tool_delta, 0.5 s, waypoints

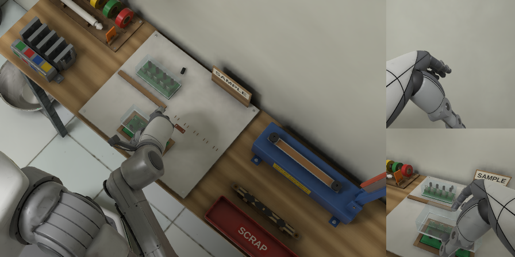R -111 1581 533, -35 88 32, 63 -3 77, 32, tips 14 17 125, 17 84 127, 7 48 70, -11 46 62. L -309 966 660, 96 28 -7, -17 33 -93, 104, tips 9 10 133, 25 -112 135, 7 -113 135, -11 -113 131. Camera 1665, 1 95 32, 100 -1 0

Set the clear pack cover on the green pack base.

R490499516498499500485t499504499i501496500m500500501r500499501 L500500500
